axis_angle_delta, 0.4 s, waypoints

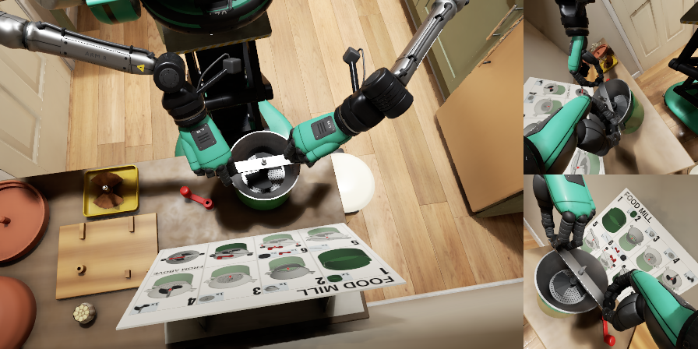R 453 -65 138, 1 1 -100, 96 27 1, 16, tips 15 33 123, 23 62 124, 7 66 125, -10 43 56, -22 42 51. L 462 112 138, 0 1 -100, 1 100 1, 13, tips 16 -33 123, 23 -59 125, 5 -64 125, -10 -43 56, -22 -42 51. Base. Camera 736 -51 800, -35 9 -93, 24 97 0

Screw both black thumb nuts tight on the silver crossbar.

right position: 0.0 -0.1 0.1; rotation: 0.00 0.00 -1.00 7.9; gripper: 0.2; thumb: 0.7 1.9 -0.7; index: -0.1 -0.7 -0.2; middle: -0.1 -1.3 -0.6; ring: 0.0 0.0 0.0; little: 0.1 0.0 0.0
left position: 0.0 0.0 0.0; rotation: 0.00 0.02 -1.00 7.5; gripper: 0.1; thumb: -0.7 -1.7 -0.6; index: -0.1 0.5 -0.2; middle: 0.0 1.3 -0.6; ring: 0.0 0.0 0.0; little: 0.1 0.0 0.1
base: 0.0 0.0 0.0
